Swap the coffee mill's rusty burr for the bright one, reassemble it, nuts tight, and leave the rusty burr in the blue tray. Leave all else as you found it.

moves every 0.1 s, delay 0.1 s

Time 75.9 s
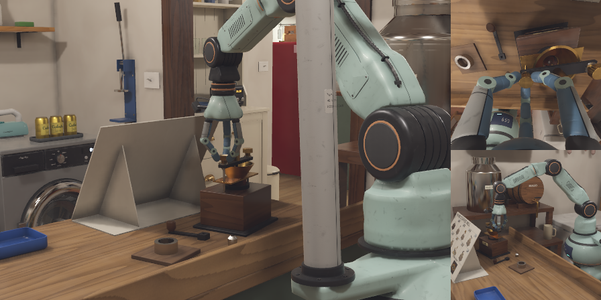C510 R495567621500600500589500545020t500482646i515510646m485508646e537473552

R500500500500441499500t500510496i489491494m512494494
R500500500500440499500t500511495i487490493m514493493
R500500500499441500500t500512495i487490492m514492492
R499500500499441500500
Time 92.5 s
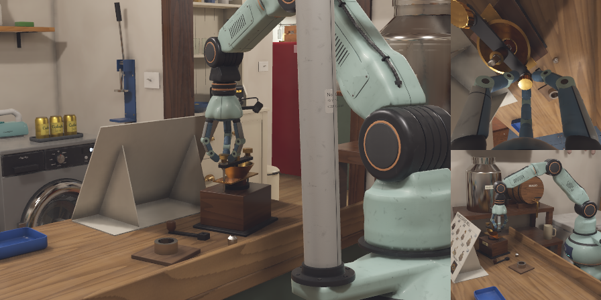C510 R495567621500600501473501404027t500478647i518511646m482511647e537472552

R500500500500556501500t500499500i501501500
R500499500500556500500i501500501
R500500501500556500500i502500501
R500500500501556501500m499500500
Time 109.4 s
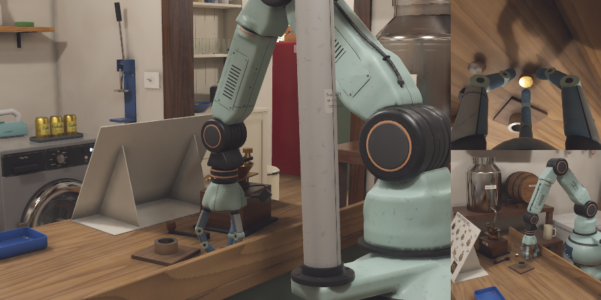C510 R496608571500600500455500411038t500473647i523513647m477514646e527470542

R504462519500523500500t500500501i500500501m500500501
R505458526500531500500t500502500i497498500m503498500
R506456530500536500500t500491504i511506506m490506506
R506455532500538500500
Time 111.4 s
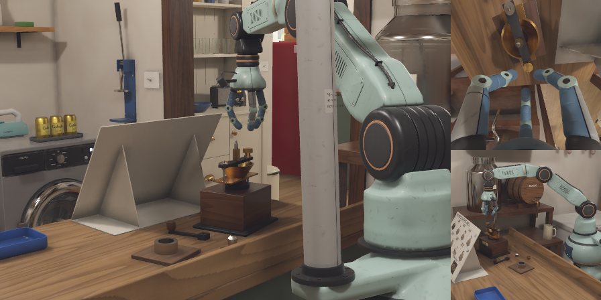C510 R510552646501600500481500598034t500475647i521512647m478512646e542484565

hold
hold
R499509501
R499518502500499501500
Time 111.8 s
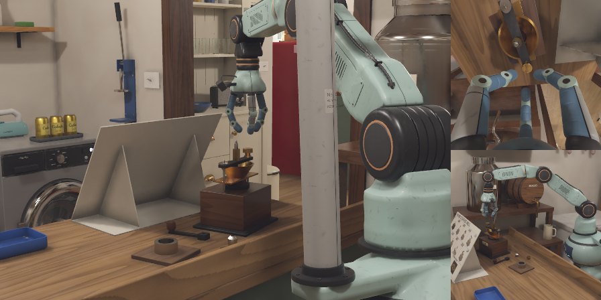C510 R510553647501600500482500598034t500475647i521512647m478512646e542485566

R499524502
R499526501
R499523500
R500517500
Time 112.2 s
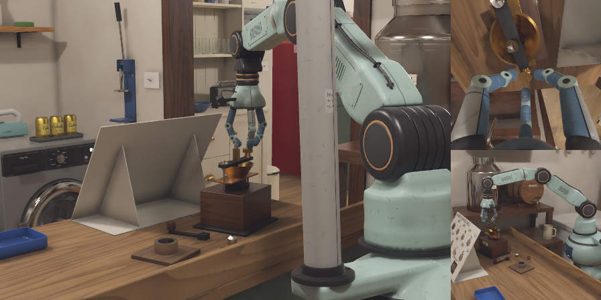C510 R510564647500600500481500598034t500475647i521512647m478512646e542487567

R500509500
hold
hold
Rt500505500i495497500m505497500
Rm509495500
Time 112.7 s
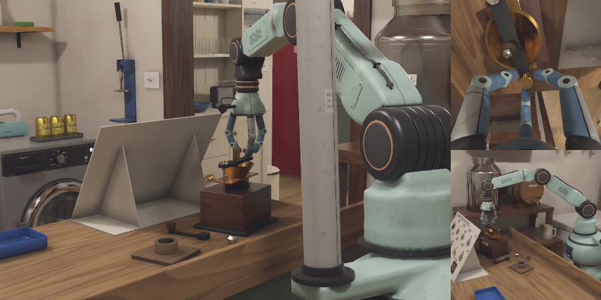C510 R510567647500600500481500598033t500475647i521512647m478512646e542488568

Rt500505500i495497500m504498500
Rt500505500i495497500m505498500
Rt500501499i498499499m502499499
Rt500505497i493496496m508496496
Rt500509496i488493493m513492493
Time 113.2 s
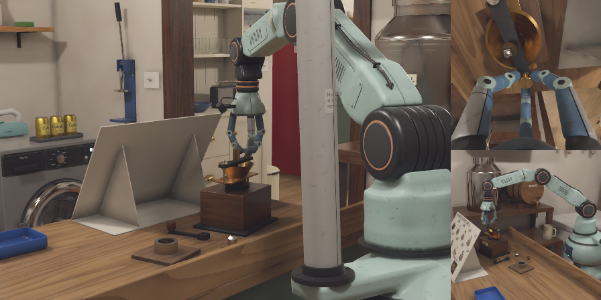C510 R510567647500600500481500598022t500480647i516509647m484509647e542488568

Rt500512495i485491491m516491491
R500500500500495500500
R500500500500475500500
R500499500500454500500
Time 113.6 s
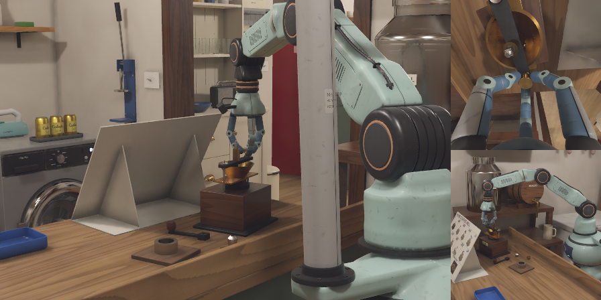C510 R510568647500600500474500597019t500482646i515509646m485508646e542488568

R500499500500443499500
R500500500500441499500
R500500500500441499500
R500499500500441500500
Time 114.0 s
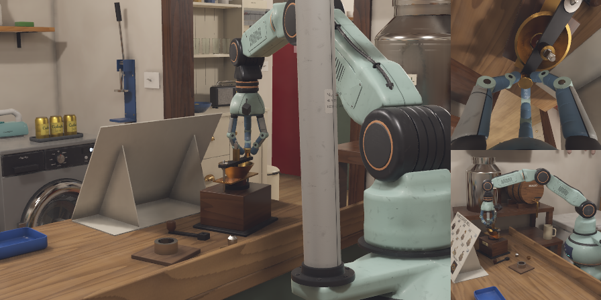C510 R510568647500600500411500545019t500482646i515508646m485509646e542488568

R500499501499441500500
R500499501500442499500
R500499501500442499500
R500499501500441499500
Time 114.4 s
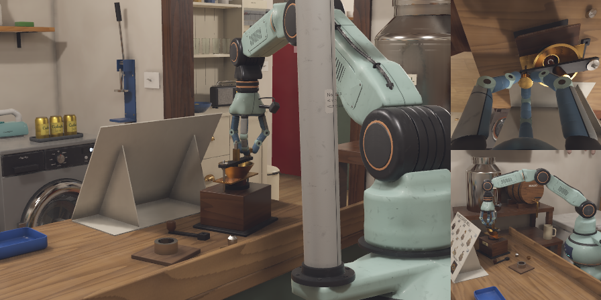C510 R510567647500600500409500460019t500482646i515508646m485509646e542488568

R500500501500441500500
R500499501500441500500
R500499501500442500500
R499500501500445500500
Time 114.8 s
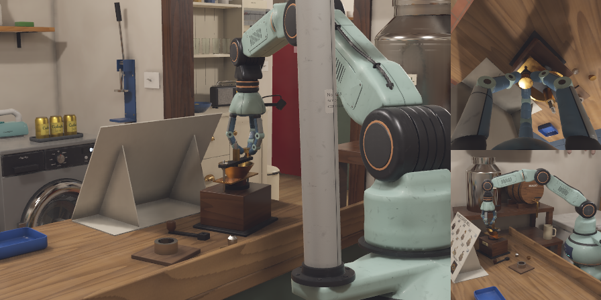C510 R510567647500600500474500404019t500482646i515509646m485509646e542488568

R499499501501466500500
R500499501501488500500
Rm514490492
hold
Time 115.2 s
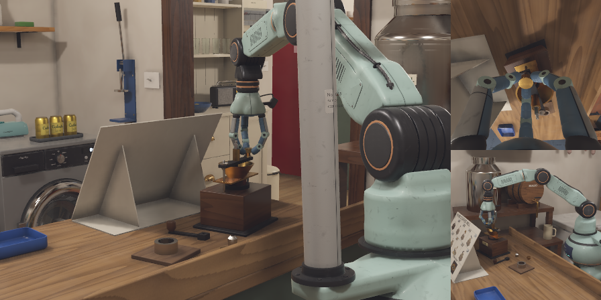C510 R510567647500600500516500401019t500482646i515509646m485509646e542488568

R499500501500501500500t500508496i488493494m511492494
R499500501500503500500t500503499i496498498m504497498
R499500501500508500500t500499500i501500500m499501500
R499500500500526500500t500497500i503501500m497501500
R500500500500546500500t500495500i503502500m496501500
